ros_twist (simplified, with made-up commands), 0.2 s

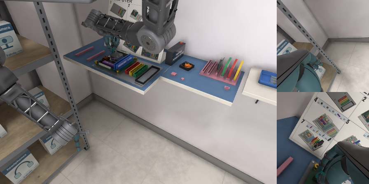R 495 16 939, 8 1 -100, 91 -42 7, 4, tips 14 36 124, 24 55 125, 6 56 125, -10 43 55. L 75 111 632, -1 0 -100, -88 -48 1, 96, tips 15 12 123, 21 -106 124, 4 -106 125, -13 -107 122. Camera -371 -267 1364, 76 11 -64, 15 -99 0

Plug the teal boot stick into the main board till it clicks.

right_twist: {linear: {x: 0.000, y: 0.000, z: 0.000}, angular: {x: 0.00, y: 0.00, z: 0.00}}
right_gripper: {position: 0.010}
right_thumb: {thumb_x: 0.000, thumb_y: -0.013, thumb_z: 0.001}
right_index: {index_x: -0.002, index_y: 0.022, index_z: 0.000}
right_middle: {middle_x: 0.001, middle_y: 0.018, middle_z: 0.001}
right_ring: {ring_x: 0.000, ring_y: 0.000, ring_z: 0.000}
left_twist: {linear: {x: 0.000, y: 0.000, z: 0.000}, angular: {x: 0.00, y: 0.00, z: 0.00}}
left_gripper: {position: 0.096}
left_thumb: {thumb_x: 0.000, thumb_y: 0.000, thumb_z: 0.000}
left_index: {index_x: 0.000, index_y: 0.000, index_z: 0.000}
left_middle: {middle_x: 0.000, middle_y: 0.000, middle_z: 0.000}
left_ring: {ring_x: 0.000, ring_y: 0.000, ring_z: 0.000}
